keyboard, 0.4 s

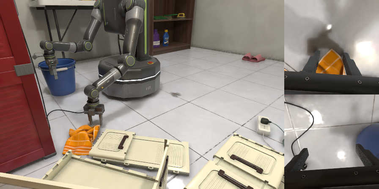R -631 404 1205, 0 100 0, -61 0 79, 110. L -287 612 912, 0 100 0, 99 0 -12, 52. Camera 634, 0 42 91, 100 1 0

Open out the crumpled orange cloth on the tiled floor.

L> f5
